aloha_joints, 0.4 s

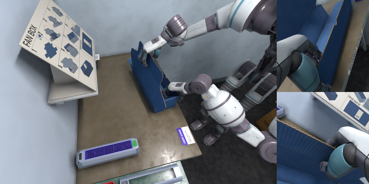R joints 40 46 -4 138 25 -103 46, 591 -348 269, 17 -5 -98, 93 -32 18, 0, tips 19 56 149, 32 71 153, 6 75 154. L joints 55 18 -59 120 32 -79 12, 502 -173 66, 2 -2 -100, -49 87 -3, 67, tips 20 -14 153, 30 -98 155, 5 -103 155. Torso joints 474. Base. Camera 967 204 846, -29 -54 -79, -86 51 -3
[0.964, 0.308, -1.029, 2.089, 0.554, -1.372, 0.207, 0.56, 0.020, -0.014, 0.153, 0.030, -0.098, 0.155, 0.005, -0.103, 0.155, 0.692, 0.809, -0.064, 2.416, 0.445, -1.800, 0.810, 0.00, 0.019, 0.056, 0.149, 0.032, 0.071, 0.153, 0.006, 0.075, 0.154, 0.474, 0.000, 0.000, 0.000]

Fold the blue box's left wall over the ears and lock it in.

[1.036, 0.371, -1.030, 2.016, 0.841, -1.289, -0.091, 0.44, 0.021, -0.024, 0.152, 0.030, -0.094, 0.154, 0.006, -0.098, 0.154, 0.690, 0.805, -0.069, 2.407, 0.448, -1.800, 0.811, 0.00, 0.025, 0.078, 0.138, 0.030, 0.053, 0.145, 0.006, 0.061, 0.149, 0.473, 0.000, 0.000, 0.000]
